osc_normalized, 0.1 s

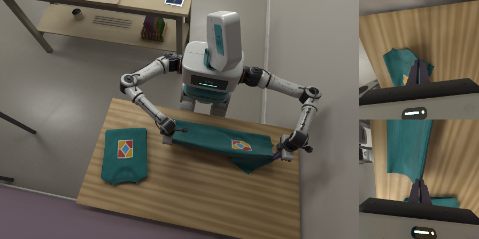R 455 -156 162, -6 0 -100, 100 3 -6, 4. L 432 456 164, 9 1 -100, 100 3 9, 4. Base. Camera 825 -18 1384, -38 -8 -92, -21 98 0

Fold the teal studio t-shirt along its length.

[-0.075, -0.002, 0.075, 0.000, 0.000, 0.000, 0.90, -0.075, -0.004, 0.076, -0.001, -0.013, 0.000, 0.91, 0.000, 0.000, 0.000]
